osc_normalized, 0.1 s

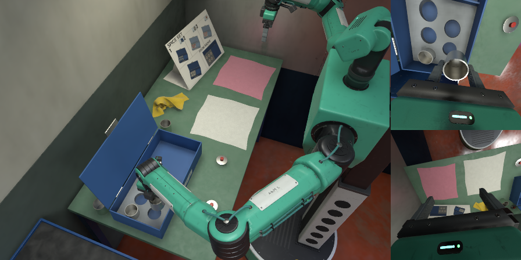R 413 -404 1288, 0 0 -100, 0 100 0, 110. L 606 437 1024, -1 0 -100, -100 0 1, 55. Base. Camera 262 881 2135, 23 -58 -78, -93 -36 -1

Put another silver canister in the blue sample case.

[0.000, 0.000, 0.000, 0.000, 0.000, 0.000, -1.00, 0.051, 0.005, -0.043, 0.000, 0.000, 0.000, 0.10, 0.000, 0.000, 0.000]
